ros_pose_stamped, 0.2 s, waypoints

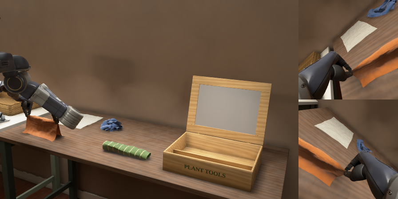R 407 -132 935, 0 0 -100, 100 -3 0, 0, tips 15 38 125, 17 50 125, 6 45 63, -10 43 56, -22 42 51. L 414 123 936, 0 0 -100, -100 2 0, 0, tips 15 -38 125, 16 -52 126, 6 -45 63, -10 -42 56, -22 -42 51. Base. Camera -911 -1407 1538, 86 44 -25, 46 -89 2
right_pose: {position: {x: 0.4070, y: -0.1318, z: 0.9351}, orientation: {x: -0.718, y: -0.696, z: 0.001, w: 0.001}}
right_gripper: {position: 0.0000}
right_thumb: {thumb_x: 0.0146, thumb_y: 0.0377, thumb_z: 0.1251}
right_index: {index_x: 0.0167, index_y: 0.0503, index_z: 0.1252}
right_middle: {middle_x: 0.0061, middle_y: 0.0448, middle_z: 0.0628}
right_ring: {ring_x: -0.0105, ring_y: 0.0426, ring_z: 0.0559}
right_little: {little_x: -0.0220, little_y: 0.0416, little_z: 0.0511}
left_pose: {position: {x: 0.4141, y: 0.1233, z: 0.9361}, orientation: {x: -0.699, y: 0.715, z: -0.002, w: 0.002}}
left_gripper: {position: 0.0000}
left_thumb: {thumb_x: 0.0149, thumb_y: -0.0382, thumb_z: 0.1253}
left_index: {index_x: 0.0164, index_y: -0.0524, index_z: 0.1259}
left_middle: {middle_x: 0.0064, middle_y: -0.0449, middle_z: 0.0627}
left_ring: {ring_x: -0.0104, ring_y: -0.0425, ring_z: 0.0561}
left_little: {little_x: -0.0218, little_y: -0.0417, little_z: 0.0511}
base: {forward: 0.0000, left: 0.0000, turn_left: 0.000}

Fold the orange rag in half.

right_pose: {position: {x: 0.3970, y: -0.1325, z: 0.9741}, orientation: {x: -0.726, y: -0.688, z: 0.000, w: 0.001}}
right_thumb: {thumb_x: 0.0171, thumb_y: 0.0584, thumb_z: 0.1177}
right_index: {index_x: 0.0208, index_y: 0.0317, index_z: 0.1169}
right_middle: {middle_x: 0.0061, middle_y: 0.0448, middle_z: 0.0627}
right_ring: {ring_x: -0.0107, ring_y: 0.0429, ring_z: 0.0555}
right_little: {little_x: -0.0213, little_y: 0.0407, little_z: 0.0518}
left_pose: {position: {x: 0.3998, y: 0.1228, z: 0.9743}, orientation: {x: -0.686, y: 0.727, z: 0.000, w: 0.000}}
left_thumb: {thumb_x: 0.0166, thumb_y: -0.0601, thumb_z: 0.1167}
left_index: {index_x: 0.0202, index_y: -0.0323, index_z: 0.1174}
left_middle: {middle_x: 0.0064, middle_y: -0.0447, middle_z: 0.0624}
left_ring: {ring_x: -0.0106, ring_y: -0.0428, ring_z: 0.0559}
left_little: {little_x: -0.0211, little_y: -0.0407, little_z: 0.0520}
base: {forward: 0.0000, left: 0.0006, turn_left: 0.000}
